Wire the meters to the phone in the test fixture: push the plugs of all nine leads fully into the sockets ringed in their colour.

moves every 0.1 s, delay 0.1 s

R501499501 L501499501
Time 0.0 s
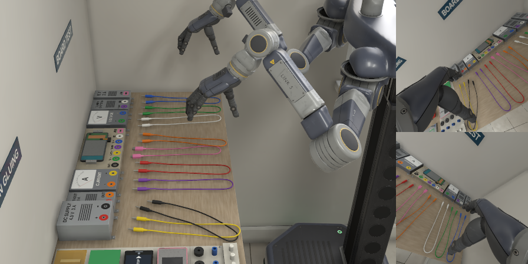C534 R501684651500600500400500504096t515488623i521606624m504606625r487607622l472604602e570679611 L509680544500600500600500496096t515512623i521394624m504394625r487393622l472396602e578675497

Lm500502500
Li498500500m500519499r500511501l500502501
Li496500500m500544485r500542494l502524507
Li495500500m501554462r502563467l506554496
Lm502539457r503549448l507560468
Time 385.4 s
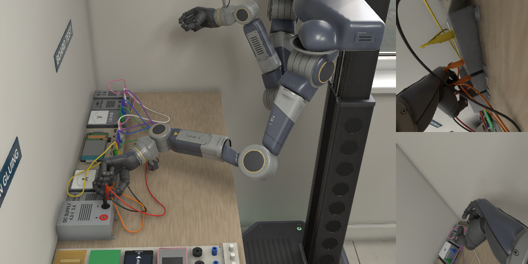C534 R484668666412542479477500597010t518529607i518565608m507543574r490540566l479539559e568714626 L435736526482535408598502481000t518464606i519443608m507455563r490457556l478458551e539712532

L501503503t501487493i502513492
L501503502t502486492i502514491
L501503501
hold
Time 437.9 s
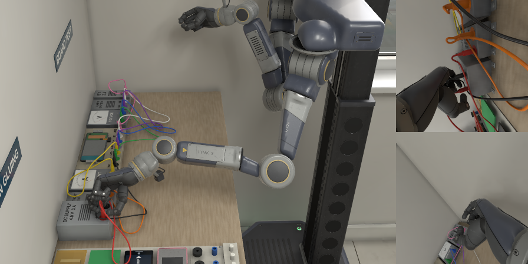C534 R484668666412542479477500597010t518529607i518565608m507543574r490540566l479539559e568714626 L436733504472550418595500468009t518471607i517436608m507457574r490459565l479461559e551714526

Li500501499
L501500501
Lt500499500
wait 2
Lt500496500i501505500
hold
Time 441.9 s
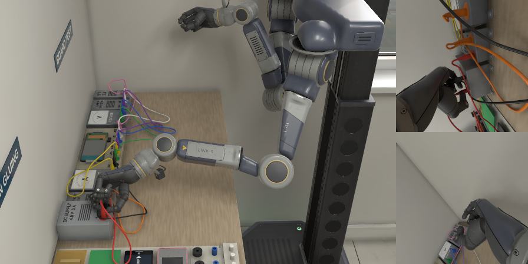C534 R484668666412542479477500597010t518529607i518565608m507543574r490540566l479539559e568714626 L437732507473549417595498468006t518468606i518438608m507457570r490460562l478461556e551714527

L504480509t500502500m499500505
L502488505i500500501r500500502l501500502
L501494503t500499500i500501500m500500503r500500502
Li500502500r500500502l500500502
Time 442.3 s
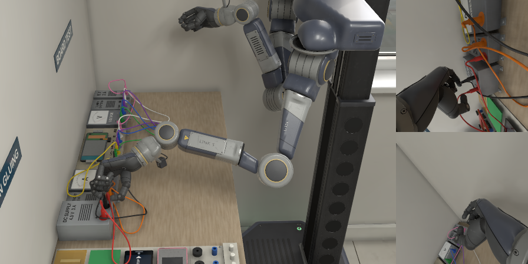C534 R484668666412542479477500597010t518529607i518565608m507543574r490540566l479539559e568714626 L438725510473549417595498468012t518472607i517433608m506457575r490460564l479461558e550713526

hold
Ll500500501
L502498500500499500500t499505500i499496500
L508491500503496499500t499511500i499490500
L514483500507493499500
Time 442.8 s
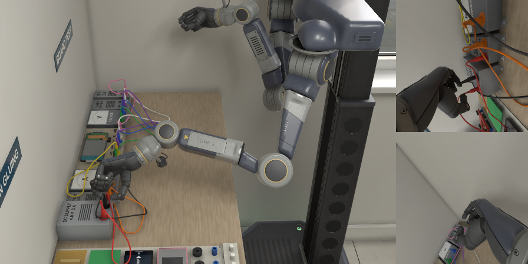C534 R484668666412542479477500597010t518529607i518565608m507543574r490540566l479539559e568714626 L438725510475549417595498470014t517474607i517432608m506457575r490460566l479461560e549713526

L520479498511489498500
L523479497515485498500
L521485497518482498500
L517493497518482498500
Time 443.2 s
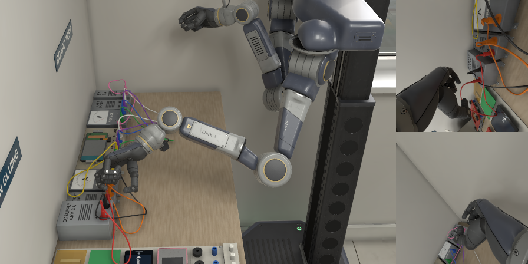C534 R484668666412542479477500597010t518529607i518565608m507543574r490540566l479539559e568715626 L446718509488562423599499484026t517482607i516425608m506457575r490460566l479461560e548712526

L514497496518482499500
L514499495518481501500
L514500495518481502500e494496500
L514500495517482503500e497497499
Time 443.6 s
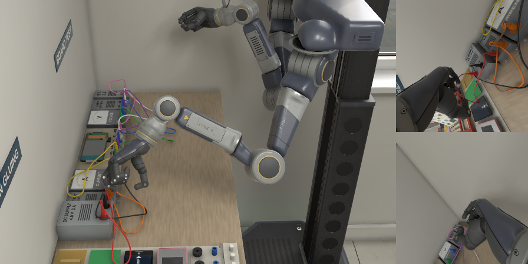C534 R484669666412542479477500597010t518529607i518565608m507543574r490540566l479539559e568715626 L453717507508581442599499511026t517482607i516425608m506457575r490460566l479461560e543710526

L515500495517482505500
L515501495517482506500
L516501495516482507500
L516501495515482508500
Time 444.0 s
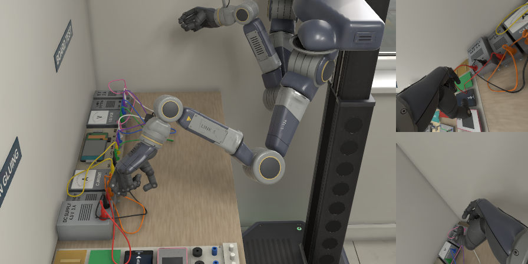C534 R484668666412542479477500597010t518529607i518565608m507543574r490540566l479539559e568715626 L460718506514595473591499541026t517482607i516425608m506457575r490460566l479461560e543711528

L516501495515482509500
L516501495515482510500
L517502496514482511500
L517502496513482512500
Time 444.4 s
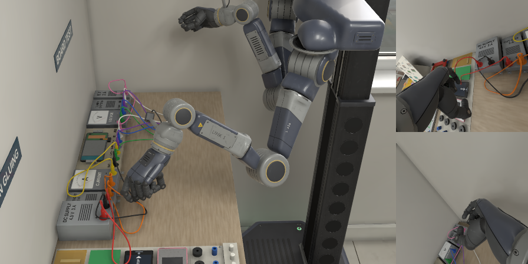C534 R484668666412542479477500597010t518529607i518565608m507543574r490540566l479539559e568715626 L466719504506600495579499561026t517482607i516425608m506457575r490460566l479461560e546714530

L518502496512482513500
L518502496511483514500
L518503497510483514500
L518503497509482515500
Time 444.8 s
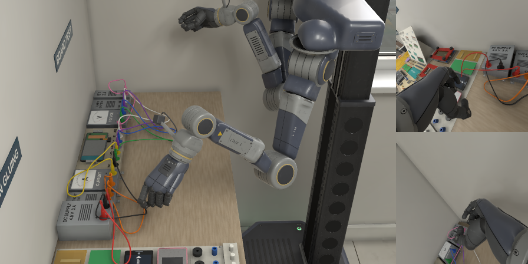C534 R484668666412542479477500597010t518529607i518565608m507543574r490540566l479539559e568715626 L473721503482597514558499582026t517482607i516425608m506457575r490460566l479461560e555722538

L518503497508482516500
L517503498507482516500
L515502499505485514500
L512502499504489511500
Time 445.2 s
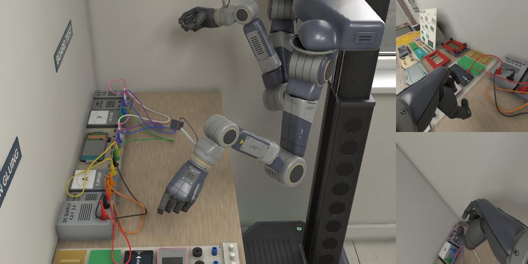C534 R484668666412542479477500597010t518529607i518565608m507543574r490540566l479539559e568714626 L479722501458589518537499593026t517482607i516425608m506457575r490460566l479461560e562727547

L508501500503492507500
L505501501501495505500
L503500501500497503500
hold
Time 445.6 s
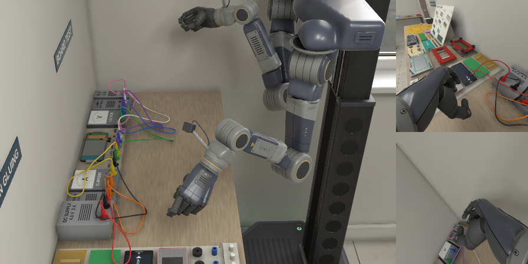C534 R484668666412542479477500597010t518529607i518565608m507543574r490540566l479539559e568715626 L482722501444582515524499597026t517482607i516425608m506457575r490460566l479461560e568729555

hold
hold
hold
hold
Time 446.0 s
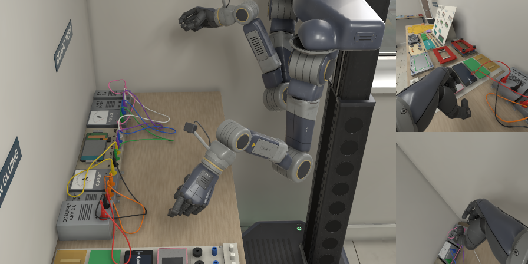C534 R484668666412542479477500597010t518529607i518565608m507543574r490540566l479539559e568715626 L482722501444582514523499597026t517482607i516425608m506457575r490460566l479461560e568729555

hold
hold
hold
hold
